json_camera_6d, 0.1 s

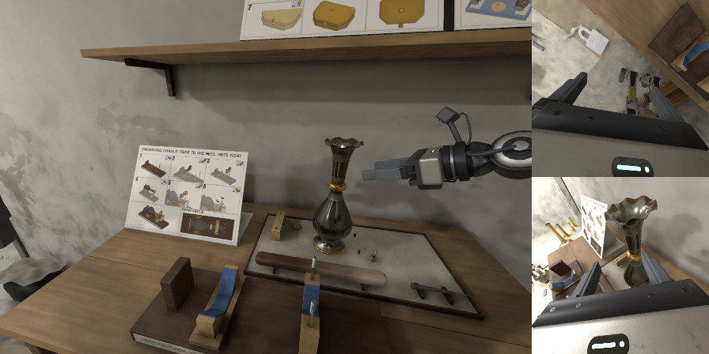R 243 -15 476, -68 8 72, 68 -28 68, 72. L -358 71 231, 0 92 39, 98 -8 17, 110. Base. Camera 463, 0 -92 -39
{"right": {"position": [0.243, -0.015, 0.476], "rotation": [-0.257, -0.957, -0.134, 0.683, -0.278, 0.676], "gripper": 0.072}, "left": {"position": [-0.358, 0.071, 0.231], "rotation": [-0.190, -0.383, 0.904, 0.982, -0.076, 0.174], "gripper": 0.110}, "base": [0.000, 0.000, 0.000]}

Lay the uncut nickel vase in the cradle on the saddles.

{"right": {"position": [0.257, 0.009, 0.506], "rotation": [-0.212, -0.950, -0.228, 0.601, -0.311, 0.736], "gripper": 0.072}, "left": {"position": [-0.358, 0.071, 0.231], "rotation": [-0.190, -0.383, 0.904, 0.982, -0.075, 0.174], "gripper": 0.110}, "base": [0.000, 0.000, 0.000]}
